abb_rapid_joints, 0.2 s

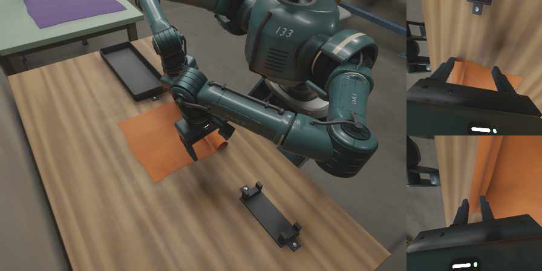R joints 107 22 -101 103 -60 89 -36, 354 -51 76, -28 -5 -96, 88 38 -28, 26. L joints 97 39 -88 98 110 -103 -28, 413 161 91, -26 0 -96, 96 -1 -26, 85. Torso joints 252. Base. Camera 695 558 640, -38 -57 -73, -85 53 2
T_ROB_R: MoveAbsJ [106.6,22.4,-100.6,102.8,-60.3,89.1,-35.6], vmax, fine, tool0;
T_ROB_R: g_MoveTo 25.7;
T_ROB_L: MoveAbsJ [97.4,39.0,-88.2,98.5,110.2,-103.1,-28.3], vmax, fine, tool0;
T_ROB_L: g_MoveTo 85.4;
Set_torso [252.5];
Set_base [0.0,0.0,0.0];

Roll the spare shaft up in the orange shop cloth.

T_ROB_R: MoveAbsJ [106.8,20.7,-99.3,106.1,-64.0,86.6,-37.9], vmax, fine, tool0;
T_ROB_L: MoveAbsJ [99.2,43.4,-87.8,101.2,107.1,-102.3,-30.5], vmax, fine, tool0;
T_ROB_L: g_MoveTo 99.9;
